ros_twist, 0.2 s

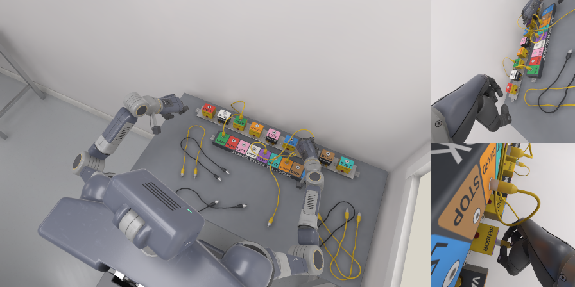R 733 -264 79, 88 -26 -41, 34 93 14, 1, tips 15 36 105, 18 58 108, 6 45 63, -11 43 55, -23 42 51. L 524 286 228, 23 14 -96, -76 64 -9, 10, tips 17 -29 106, 17 -65 108, 6 -43 74, -10 -40 66, -21 -39 59. Base. Camera -15 -200 1236, 42 24 -87, 45 -89 -3

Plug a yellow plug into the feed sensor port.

right_twist: {linear: {x: 0.001, y: -0.001, z: 0.017}, angular: {x: 0.00, y: 0.00, z: 0.00}}
right_gripper: {position: 0.000}
right_thumb: {thumb_x: 0.000, thumb_y: 0.000, thumb_z: 0.000}
right_index: {index_x: 0.000, index_y: 0.000, index_z: 0.000}
right_middle: {middle_x: 0.000, middle_y: 0.000, middle_z: 0.000}
right_ring: {ring_x: 0.000, ring_y: 0.000, ring_z: 0.000}
right_little: {little_x: 0.000, little_y: 0.000, little_z: 0.000}
left_twist: {linear: {x: 0.000, y: -0.002, z: 0.001}, angular: {x: 0.00, y: 0.00, z: 0.00}}
left_gripper: {position: 0.011}
left_thumb: {thumb_x: 0.000, thumb_y: 0.000, thumb_z: 0.000}
left_index: {index_x: 0.000, index_y: 0.000, index_z: 0.000}
left_middle: {middle_x: 0.000, middle_y: 0.000, middle_z: 0.000}
left_ring: {ring_x: 0.000, ring_y: 0.000, ring_z: 0.000}
left_little: {little_x: 0.000, little_y: 0.000, little_z: 0.000}
cmd_vel: {linear: {x: 0.000, y: 0.000}, angular: {z: 0.00}}
